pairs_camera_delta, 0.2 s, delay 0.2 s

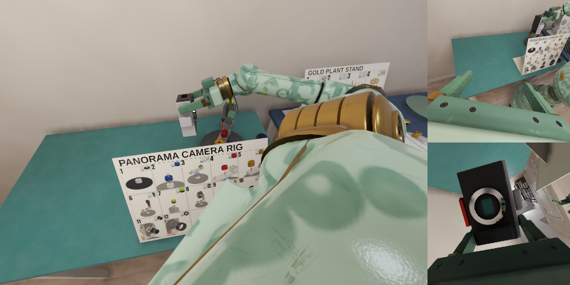R -95 -123 530, -94 31 14, 7 56 -82, 82. L -540 189 116, 24 -15 96, 94 27 -19, 110. Base. Head -54 50. Camera 620, 0 -64 -77

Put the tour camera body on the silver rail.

R: position x=+77 y=-6 z=+4 rotation rx=+10.3 ry=+8.4 rz=+13.5 grip=-10 | L: position x=+0 y=+0 z=-1 | base forward=+0 left=+0 turn_left=+0.0
